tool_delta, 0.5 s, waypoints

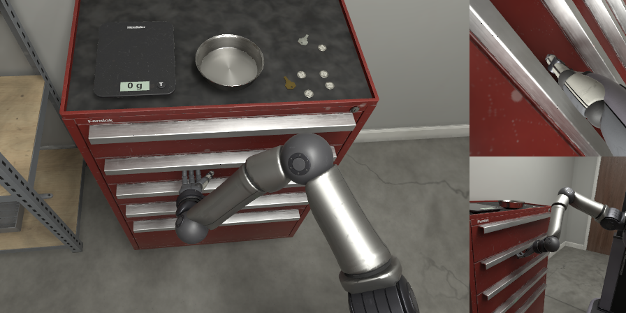R -43 834 466, -10 -25 96, -2 97 25, 0, tips 54 81 67, 19 68 88, 4 71 93, -11 66 89. Camera 1630, 6 87 49, 100 -7 0

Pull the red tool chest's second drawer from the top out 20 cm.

R501491462t500500500i500500501m500500500r500500500
